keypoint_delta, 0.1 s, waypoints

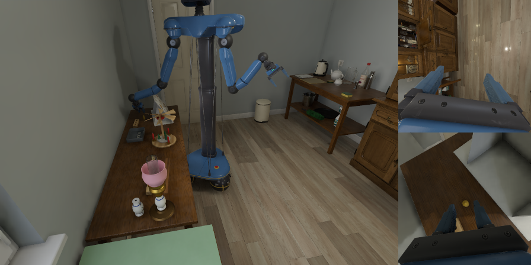R -631 806 1869, 10 85 52, 98 0 -18, 42. L 602 439 1487, 65 73 -21, -74 67 8, 94. Base. Camera 1668, -2 50 86, 100 5 0

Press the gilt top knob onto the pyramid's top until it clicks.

R501499501499501499499501500 L500501500 B500500500
